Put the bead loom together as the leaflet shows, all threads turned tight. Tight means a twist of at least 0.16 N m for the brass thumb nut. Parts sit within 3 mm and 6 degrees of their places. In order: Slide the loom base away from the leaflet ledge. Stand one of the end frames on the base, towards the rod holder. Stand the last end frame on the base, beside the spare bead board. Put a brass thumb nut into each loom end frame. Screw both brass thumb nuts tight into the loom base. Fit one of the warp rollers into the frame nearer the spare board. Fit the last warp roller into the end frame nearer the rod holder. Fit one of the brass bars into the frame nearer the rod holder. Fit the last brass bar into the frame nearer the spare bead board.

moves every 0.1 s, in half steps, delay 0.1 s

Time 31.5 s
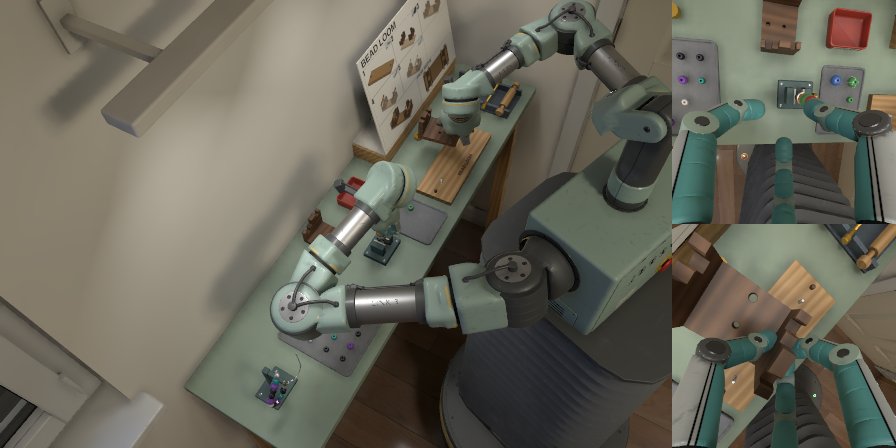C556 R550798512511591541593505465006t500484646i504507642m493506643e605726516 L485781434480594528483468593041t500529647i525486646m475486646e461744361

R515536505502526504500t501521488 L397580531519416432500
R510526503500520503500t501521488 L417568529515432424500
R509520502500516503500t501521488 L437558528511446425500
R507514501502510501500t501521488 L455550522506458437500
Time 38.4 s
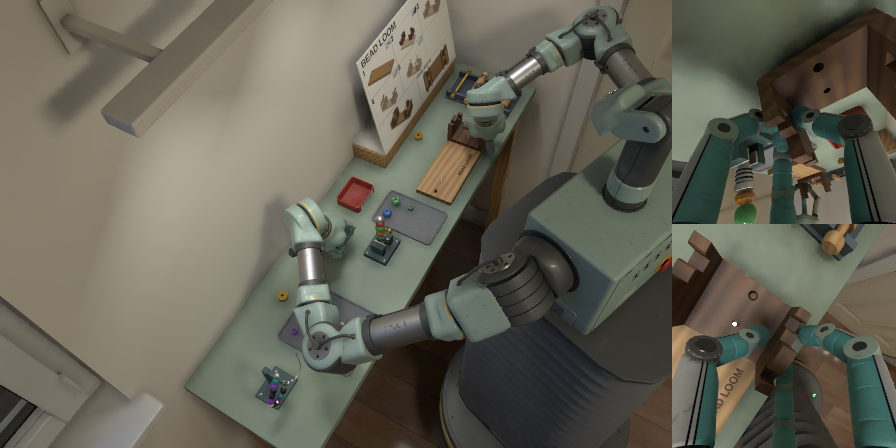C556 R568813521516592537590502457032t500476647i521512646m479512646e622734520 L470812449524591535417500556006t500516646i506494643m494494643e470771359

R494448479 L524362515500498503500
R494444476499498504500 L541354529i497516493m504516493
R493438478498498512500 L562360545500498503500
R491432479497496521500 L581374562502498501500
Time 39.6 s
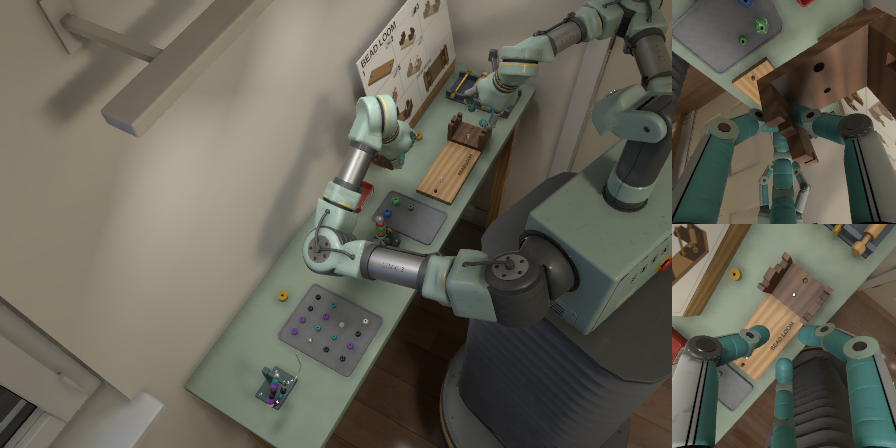C556 R560779512476592529586534462032t500476647i521512646m479512646e639723521 L514774483519591537416496554006t500516646i506494643m493494643e475755407

R498480493 L613568583e559508582
L599588574503498503500e559520569
L578604559e549532544
L557608541e540542527
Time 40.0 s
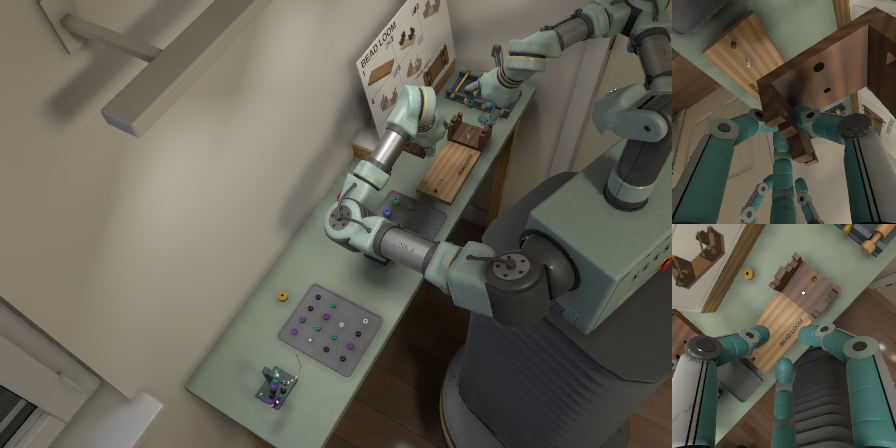C556 R560777511472592529585538462032t500476647i521512646m479512646e641723521 L532787497517591538415494553006t500516646i506494643m493494643e484757419

L534594521
L518574510503498500500
L506550502
L501534498t500476485e505514497
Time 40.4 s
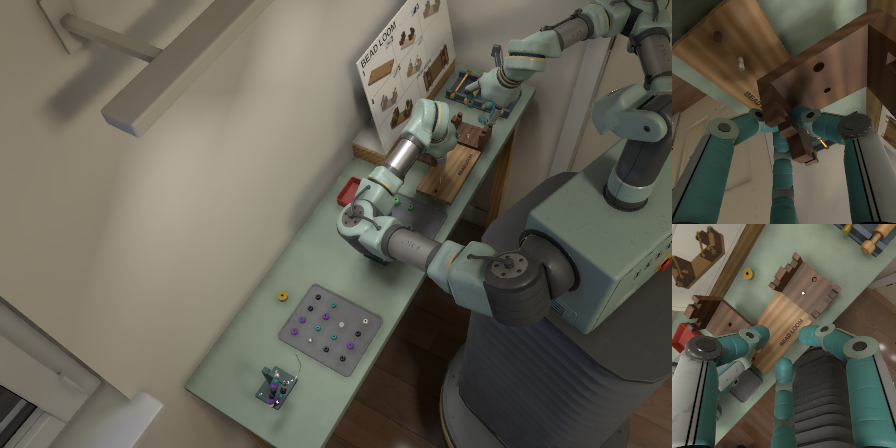C556 R560777511472592529585537463032t500476647i521512646m479512646e641723521 L536802500517591539415494552006t500516646i506494643m493494643e488764420

L500522497502500501500e498500499
L501516496e497494500
L500508497
L500502497
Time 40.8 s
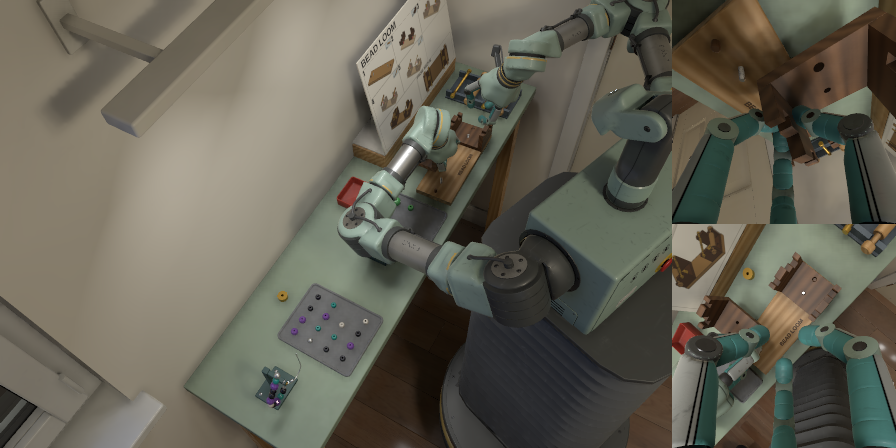C556 R560777511472592529585537463032t500476647i521512646m479512646e641723521 L536806500517591539415493552006t500516646i506494643m493494643e488764420

hold
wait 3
R497498495 L498496496
L497496495
hold
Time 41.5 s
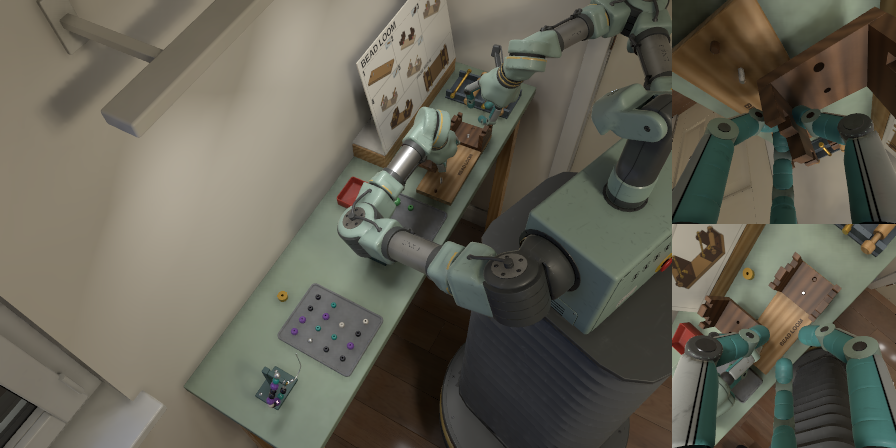C556 R560777511472592529585537463032t500476647i521512646m479512646e641723521 L536806500517590539415493552006t500516646i506494643m493494643e488764419

R498496496
hold
hold
L508498481
L518498463498500499500
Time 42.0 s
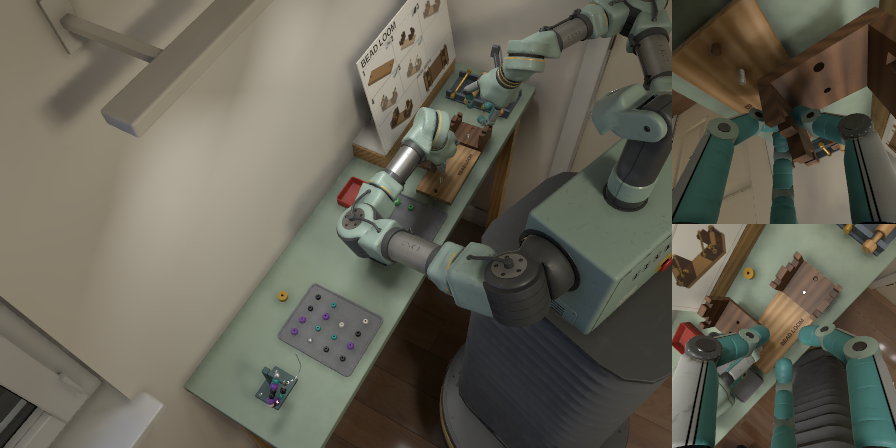C556 R560777511472592529585537462032t500476647i521512646m479512646e640723521 L536806500517590539415493552006t500516646i506494643m493494643e488764419

L528500442500500497500
L534502432498500496500
L534504432
L531504439498500496500
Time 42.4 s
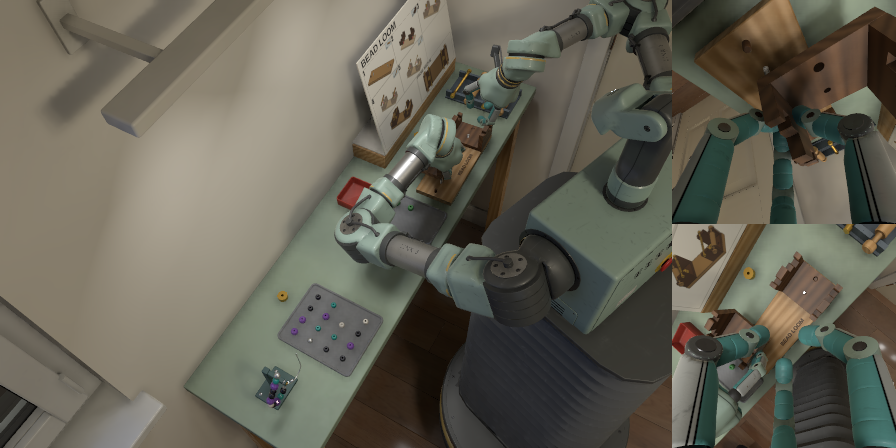C556 R560777511472592529585537463032t500476647i521512646m479512646e640723521 L541806492518590539415495552006t500516646i506494643m493494643e486767415

L523504454
L516508466
L510508479
L506508487
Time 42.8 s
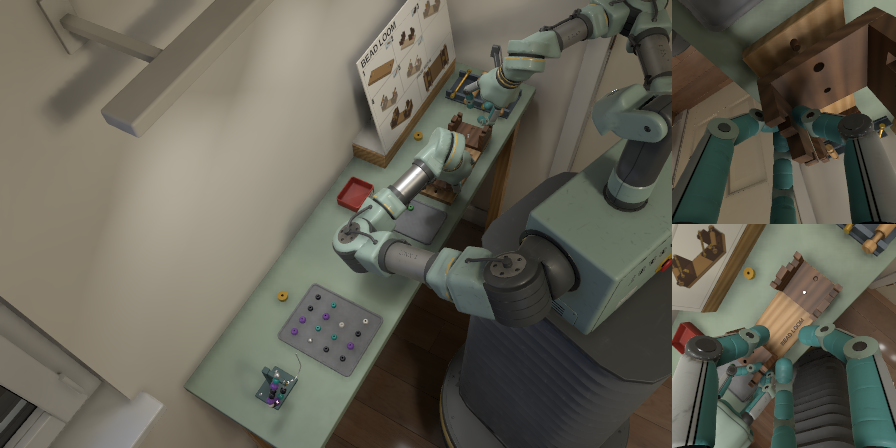C556 R560777511472592529585537463032t500476647i521512646m479512646e640723521 L544808484519590538415496552006t500516646i506494643m493494643e485769412

L504508493
L501512496
L500518497
L500522497
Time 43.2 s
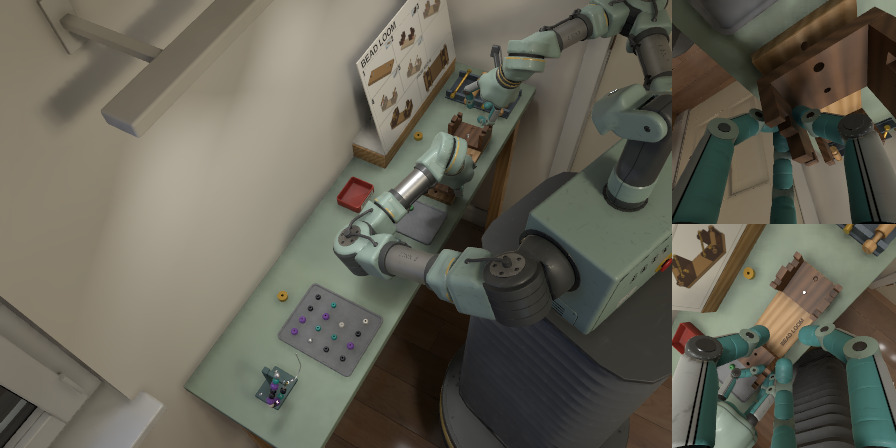C556 R560777511472592529585537463032t500476647i521512646m479512646e640723521 L545810483520590538415497552006t500516646i506494643m493494643e485771412

L500526497
L500526497
L500520497
hold
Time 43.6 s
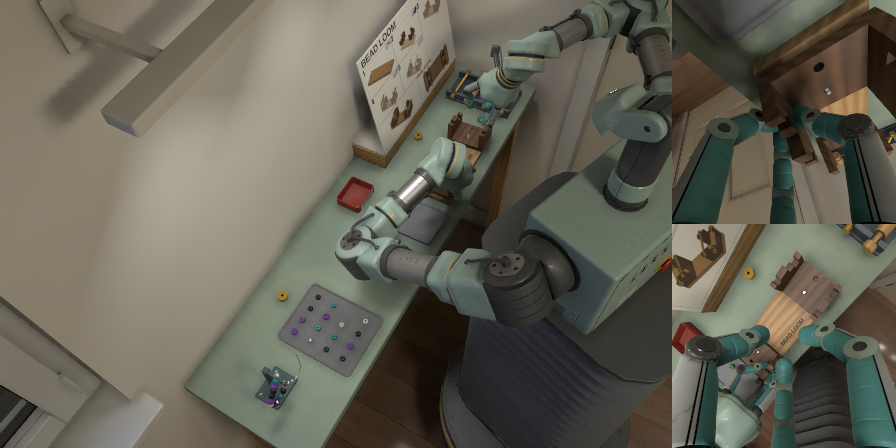C556 R560777511472592529585537463032t500476647i521512646m479512646e640723521 L545815483520590538415497552006t500516646i506494643m493494643e486774410

hold
hold
L500504497t500481489i497509496m505509495
Lt500493497i500504499m501504499
Lt500501500i501500500m499500500
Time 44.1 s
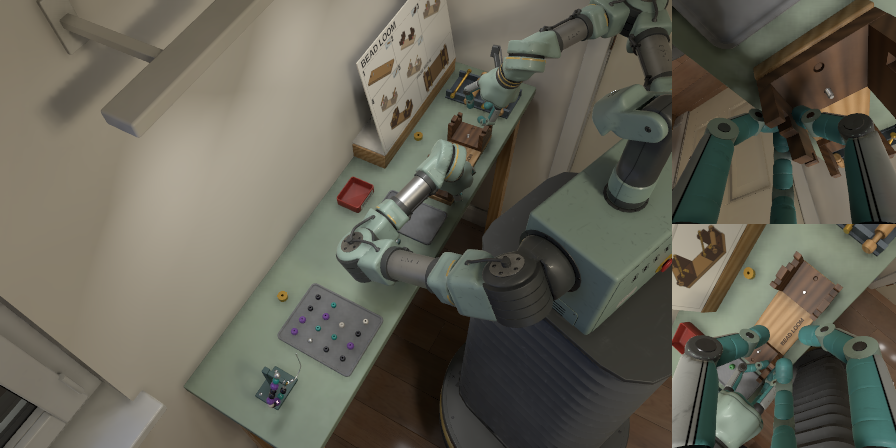C556 R560777511472592529585537463032t500476647i521512646m479512646e640723521 L545815483520590539415496552007t500516645i506494642m493494643e486774410

Lt500502500i502499500m498499500
Lt500503500i503499500m497499500
Lt500504500i504498500m496498500
Lt500506500i511496502m490496502
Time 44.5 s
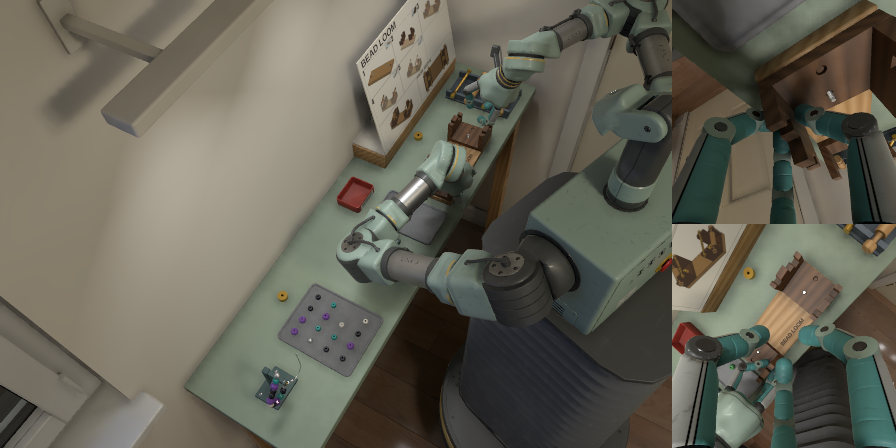C556 R560777511472592529585537463032t500476647i521512646m479512646e640723521 L545816483519590538415496552013t500520646i509492643m491493643e486774410

Li511496503m490496503
Lt500502501i509497503m491497503
Li505498502m495498502
R498498499 L500494497
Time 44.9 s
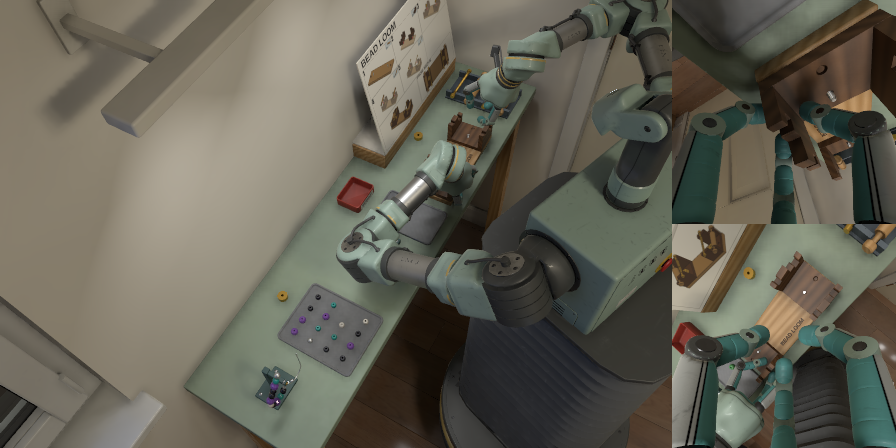C556 R560777511472592529585537463032t500476647i521512646m479512646e640723521 L545816483519590538415496552030t500525647i519489646m480489646e486774410

R494502500497504500500 L495478490i502499501
R488508505494508500500 L492458482
R477516512490518502500 L485434471
R467526520487528502500 L480416465
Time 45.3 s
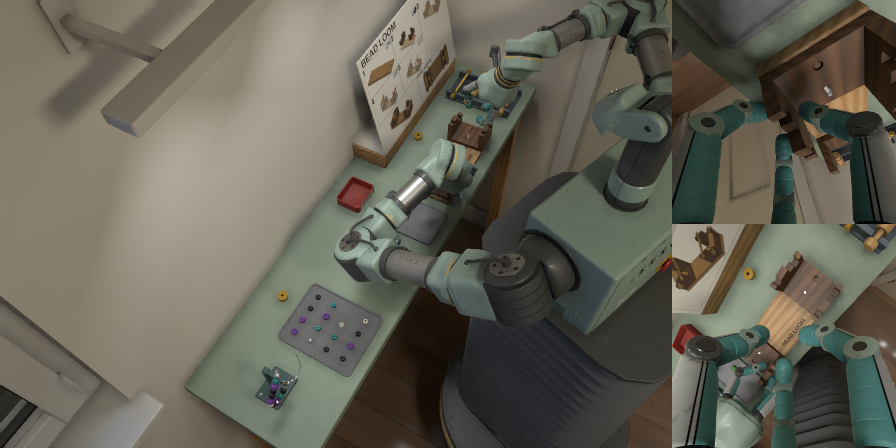C556 R558778512473592527583537458032t500476647i521512646m479512646e639724521 L544810481519590538415496552032t500524647i521488646m480488646e484771410

R454536529485538508500 L471394457496500505500
R443544536484548510500 L459382446494500513500m499499500
R434548541483554514500 L438382431493496523500
R430548545483558514500 L415396414494494532500
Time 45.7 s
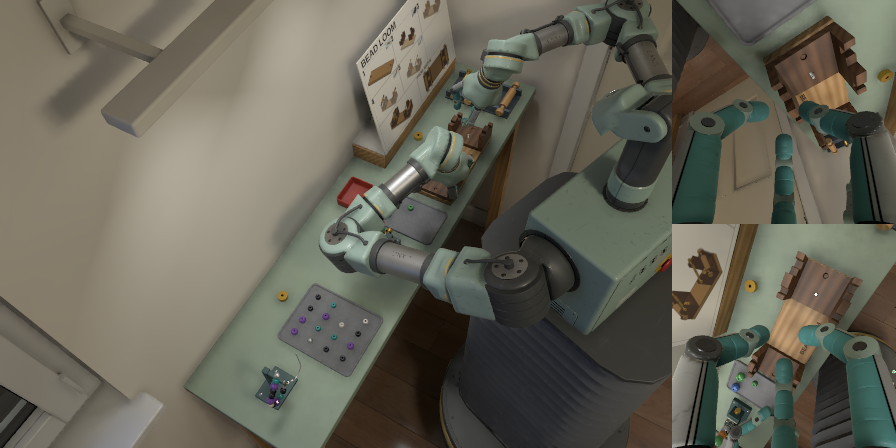C556 R549785518475594525568535436032t500476647i521512646m479512646e632731522 L537792473514592537415492552033t500524647i521488647m479488646e477756409

R427548548480560514500 L393420403494492537500
R424546548480560512500 L379440399496492541500
R424548548476562506500 L370460400496494539500
R428548547473560498500 L365472403495494533500
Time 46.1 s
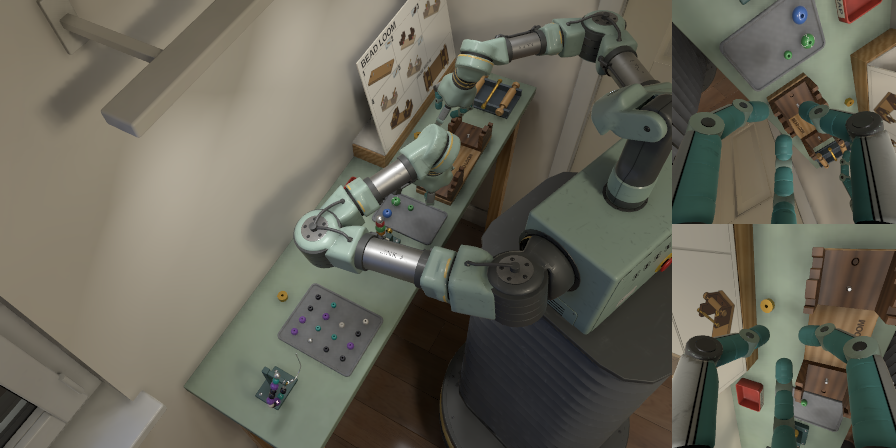C556 R537794526478595521539529412032t500476647i521512646m479512646e620739520 L518781457492593535416474548033t500524647i521488647m479487646e467739397

R437548543471556491500 L359484406494494526500
R446546535469550484500 L357494409490494521500
R459546526472542484500 L356502413490496518500
R472540518478534486500 L356510416489496517500
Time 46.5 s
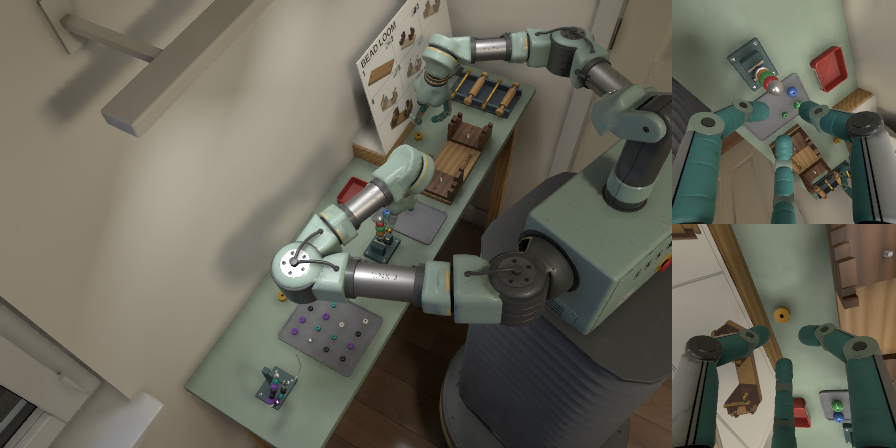C556 R527803533490599509512510401032t500476647i521512646m479512646e603743514 L493780442478593530419466547033t500524647i521488647m479487646e460733372

R487534510487526491500 L355516421488496514500
R496524505492520494500 L354522425488496508500
R503514503 L351530428484498497500
R504506501498506499500 L351538431482498484500
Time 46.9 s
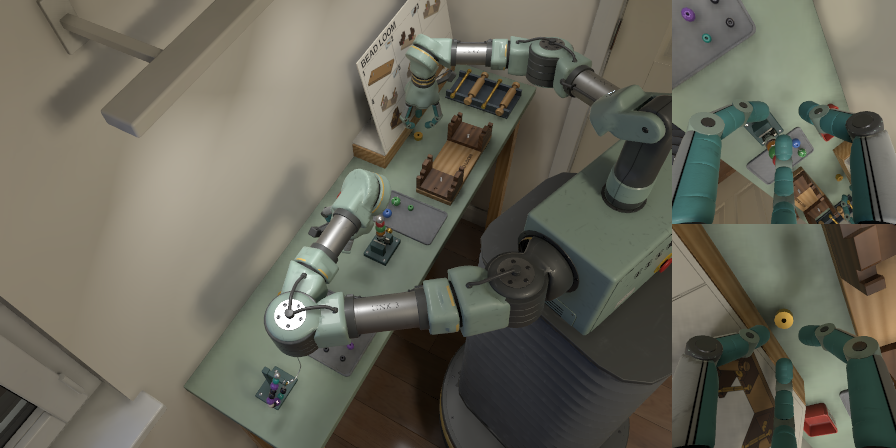C556 R525808534496600503499503400032t500476647i521512646m479512646e595744511 L468784429473594523419465548033t500524647i521488647m479487646e461733349

L352550436480500475500
L358562442478500471500
L370580452478500471500
L389592460480500477500
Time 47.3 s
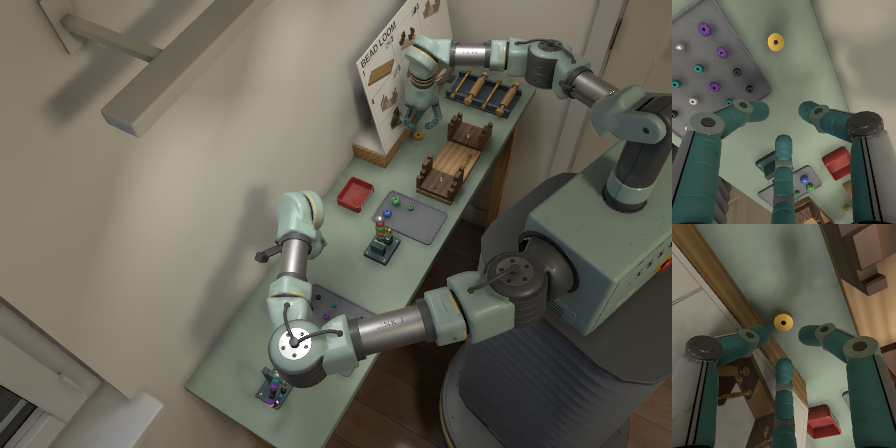C556 R525808534496600503498503400032t500476647i521512646m479512646e595745510 L444794418489599510415485551033t500524647i521488647m479487646e462735342

L426588473485500487500
L458572485490500497500
R504496498 L485544493494500500500
hold
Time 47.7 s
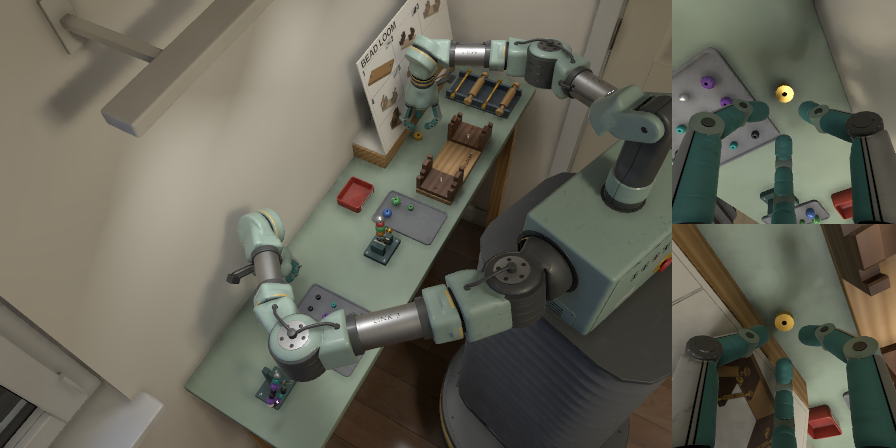C556 R525809534496600503498503400032t500476647i521512646m479512646e595745511 L434807414496600503415495552033t500524647i521488647m479487646e461739347

hold
hold
hold
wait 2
R504498501 L506496502
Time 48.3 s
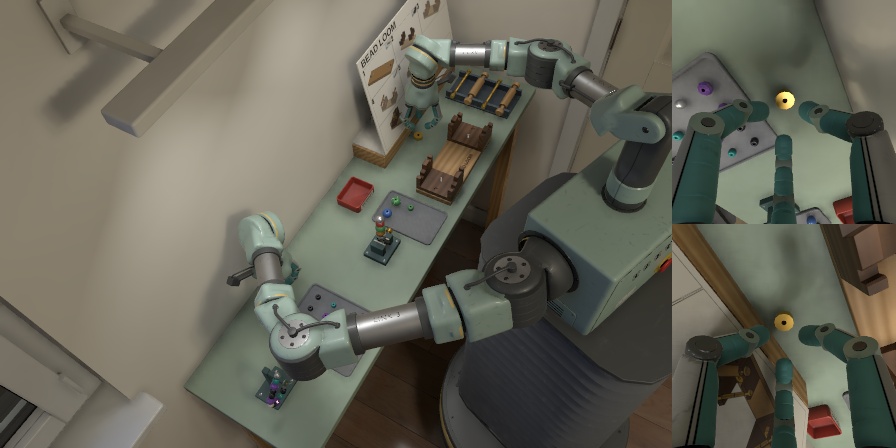C556 R525808534496600503498503400032t500476647i521512646m479512646e595745510 L434808414495600503415495552033t500524647i521488647m479487646e461739347

L506494505
hold
R506498500
hold
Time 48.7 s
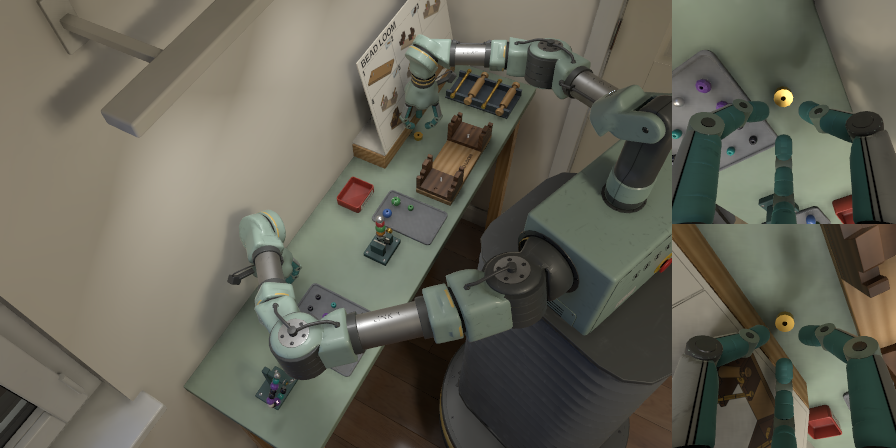C556 R525808534496600503498503400032t500476647i521512646m479512646e595745510 L434808415495600503415494552033t500524647i521488647m479487646e461739347

hold
R504496498
R504500498 L503502497
R503514497 L503516497
R503534497 L503534497500498500500
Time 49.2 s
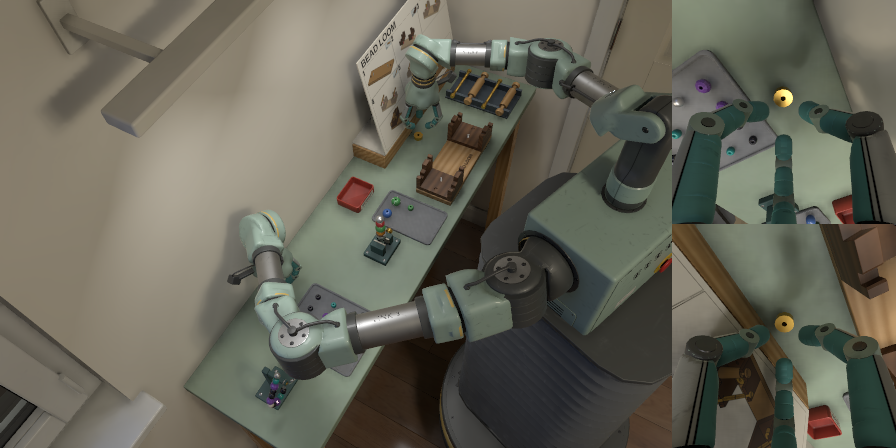C556 R525809534496600503498503400032t500476647i521512646m479512646e595745511 L434809415495600503415495552033t500524647i521488647m479487646e461740347

R503552497 L501552498
R501560498 L500562500
R503554500 L500556500
R501542498t500506499i495497500m505497500 L502542501t500494500i495503500m504503500
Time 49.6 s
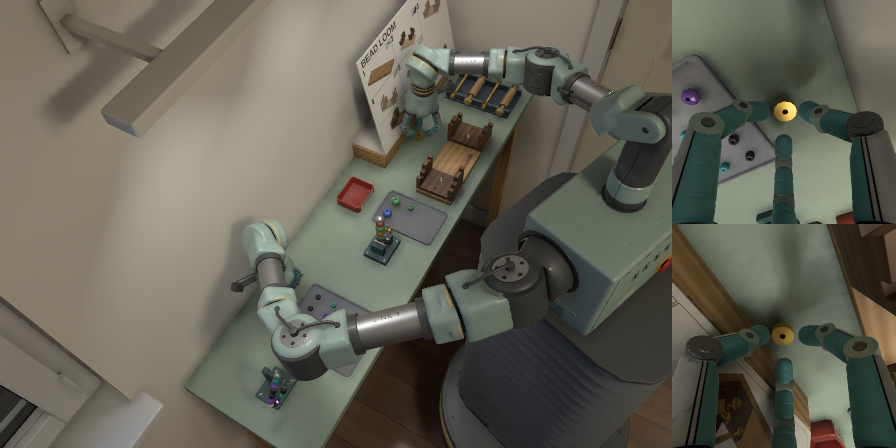C556 R525819534496600503498502400032t500476647i521512646m479512646e594750509 L434819415496600502414495551033t500524647i521488647m479487646e462744349

Rt500506500i491495500m509495500 L503522500i491505500m509506500
Ri496497500m506497500 Lt500494500i496503500
Rt500505500i496497500m502499500 Lt500494500i495503500m504502500
Rt500504498i496498498m504497498 Lt500496498i496502498m503501498
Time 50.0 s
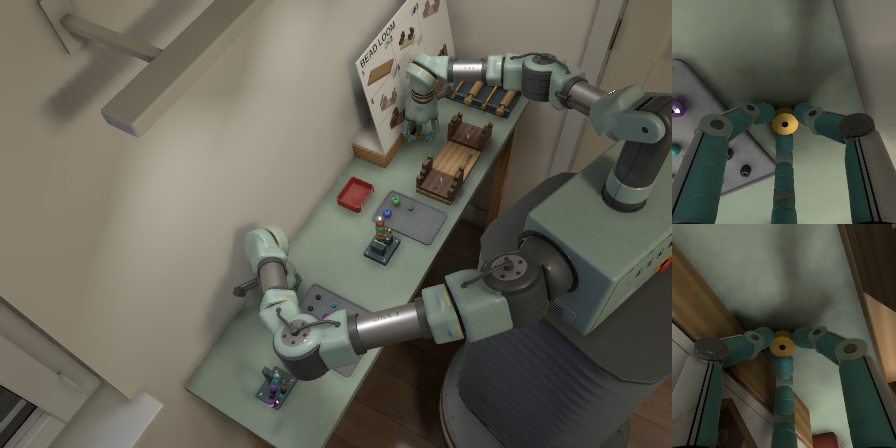C556 R525821534496600503498503400021t500481647i516509647m484510647e593752508 L434822415495600503414495551021t500519648i516491647m484491647e462745349

Rt500508496i490494495m510493495 Lt500491495i489506494m509505494
Rt500509495i488493493m512491493 Lt500488493i483510490m515510491
Lt500488494i484509491
R504498498 Lt500490496i487507493m514508493
